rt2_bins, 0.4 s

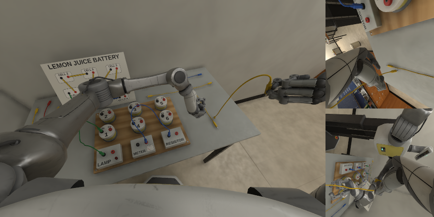R 381 -293 377, 49 70 -53, -82 57 0, 0, tips 18 40 122, 20 61 124, 7 48 72, -11 45 64. L 498 -201 122, 23 -85 -47, 84 -7 54, 12, tips 16 -31 122, 18 -71 124, 7 -47 80, -11 -43 71. Base. Camera 128 0 616, 59 2 -81, 4 -100 0

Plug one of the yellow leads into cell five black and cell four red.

0 144 139 128 128 128 128 255 128 128 128 128 128 128 128 128 128 128 128 128 128 134 128 128 128 128 225 128 128 128 128 128 128 128 128 128 128 128 128 128 128 128
